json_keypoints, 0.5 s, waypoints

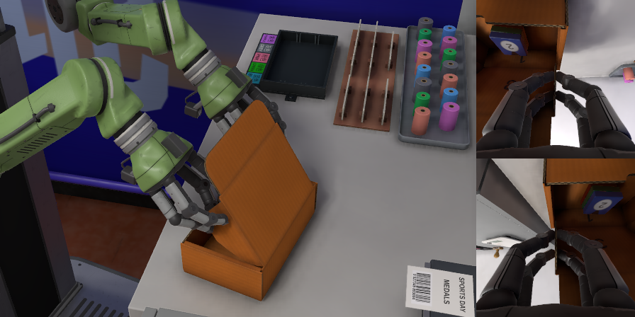R 472 -99 132, 74 -2 -67, 3 100 0, 0, tips 18 -6 146, 18 8 146, -18 7 146, -18 -7 146. L 477 95 131, 74 -2 -67, 2 100 -1, 0, tips 18 5 145, 18 -7 146, -18 -7 145, -18 5 146. Base. Camera 795 -706 805, -33 70 -63, 91 42 -1
{"right": {"points": [383.1, -96.5, 212.9, 471.5, -109.5, 132.1, 472.1, -89.5, 132.1], "thumb": [18.0, -6.1, 146.5], "index": [18.4, 7.6, 146.4], "middle": [-18.4, 6.8, 146.1], "ring": [-18.4, -7.1, 146.0]}, "left": {"points": [387.8, 97.0, 211.7, 477.1, 104.5, 131.3, 476.7, 84.5, 131.5], "thumb": [18.4, 4.9, 145.5], "index": [18.4, -7.1, 145.6], "middle": [-18.4, -7.0, 145.4], "ring": [-18.4, 5.1, 145.7]}, "base": [0.0, 0.0, 0.000]}

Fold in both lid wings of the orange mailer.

{"right": {"points": [372.4, -90.7, 181.1, 468.4, -118.3, 112.5, 469.6, -84.2, 109.0], "thumb": [18.0, -17.1, 145.9], "index": [18.4, 16.9, 146.7], "middle": [-18.4, 16.4, 146.2], "ring": [-18.4, -17.0, 146.0]}, "left": {"points": [387.5, 95.5, 210.9, 477.0, 102.9, 130.7, 476.4, 82.9, 130.7], "thumb": [18.4, -24.3, 125.5], "index": [18.4, 33.2, 114.9], "middle": [-18.4, 31.9, 115.6], "ring": [-18.4, -34.1, 114.8]}, "base": [-0.6, -0.5, 0.000]}
